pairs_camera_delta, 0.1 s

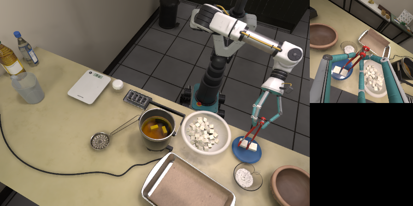R 426 89 934, -37 92 13, -89 -39 23, 11, tips 0 -27 198, 4 2 198, -4 3 199. Base. Camera 1040, 3 -57 -82

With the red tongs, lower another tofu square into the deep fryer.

position x=+0 y=-2 z=-2 grip=+8 thumb thumb_x=+0 thumb_y=+16 thumb_z=-4 index index_x=-19 index_y=-11 index_z=-9 middle middle_x=+21 middle_y=-13 middle_z=-11 | base forward=+0 left=+0 turn_left=+0.0
